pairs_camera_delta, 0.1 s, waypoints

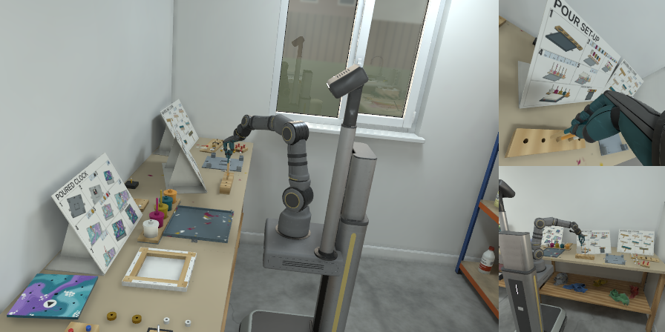R -104 -51 1954, -9 94 34, -77 -28 57, 0, tips 13 31 104, 18 40 105, 3 45 106. Base. Camera 1625, 9 -94 -34

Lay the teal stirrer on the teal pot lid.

position x=-1 y=-34 z=-18 rotation rx=-0.1 ry=+0.0 rz=+0.0 grip=+1 thumb thumb_x=+0 thumb_y=+4 thumb_z=-2 index index_x=+0 index_y=-2 index_z=-1 middle middle_x=+0 middle_y=-3 middle_z=-2 | base forward=+0 left=-1 turn_left=+0.0
